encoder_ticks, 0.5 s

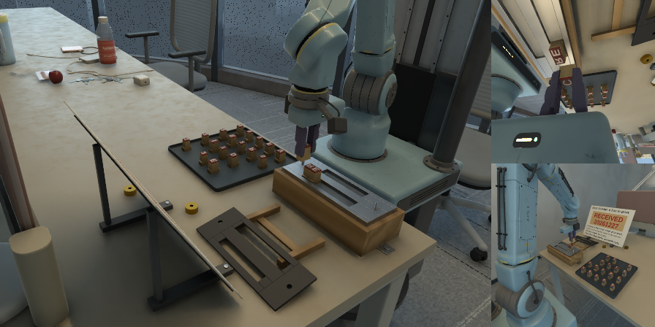R joints -16 16 6 117 -17 56 99, 441 149 877, -1 0 -100, 100 -1 -1, 17. Torso joints 371. Camera 930 608 1211, -54 -69 -49, -80 59 5
1861,2229,2114,3381,1859,2680,3178,17,371

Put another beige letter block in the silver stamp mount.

1820,2260,2148,3395,1854,2628,3282,9,370
